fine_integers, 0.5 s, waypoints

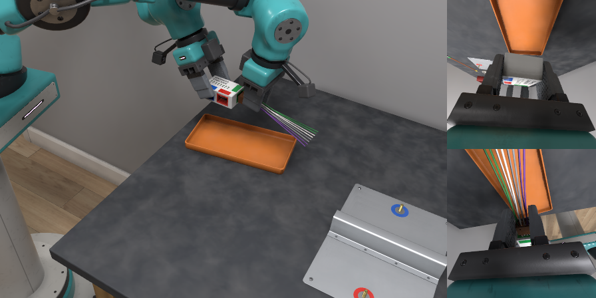R 716 143 142, -17 5 -98, -26 -96 0, 22. L 618 161 140, 49 -12 -86, 25 97 0, 50. Camera 888 -631 689, -22 72 -66, 95 32 3
71582,14316,14154,-30773,4129,2760,2239,61760,16097,14023,3358,25938,-851,5028

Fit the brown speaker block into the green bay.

70744,14608,13991,-30776,4131,2765,0,61959,16020,14010,3360,25931,-851,4031
